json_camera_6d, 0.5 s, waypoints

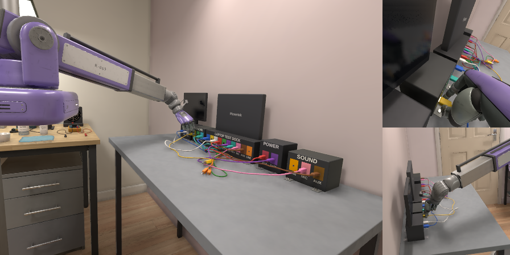R 2 29 1155, 23 90 38, 56 20 -81, 0, tips 10 42 121, 16 66 123, 6 33 70, -8 29 64, -17 31 56. Base. Camera 248, 5 -99 -14
{"arm": {"position": [0.002, 0.029, 1.155], "rotation": [0.798, -0.394, 0.455, 0.558, 0.199, -0.806], "gripper": 0.000, "thumb": [0.010, 0.042, 0.121], "index": [0.016, 0.066, 0.123], "middle": [0.006, 0.033, 0.070], "ring": [-0.008, 0.029, 0.064], "little": [-0.017, 0.031, 0.056]}, "base": [0.000, 0.000, 0.000]}

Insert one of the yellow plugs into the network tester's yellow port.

{"arm": {"position": [-0.001, 0.031, 1.153], "rotation": [0.798, -0.391, 0.458, 0.561, 0.202, -0.803], "gripper": 0.000, "thumb": [0.012, 0.041, 0.121], "index": [0.017, 0.066, 0.123], "middle": [0.007, 0.032, 0.070], "ring": [-0.008, 0.029, 0.065], "little": [-0.016, 0.031, 0.057]}, "base": [0.000, 0.000, 0.000]}
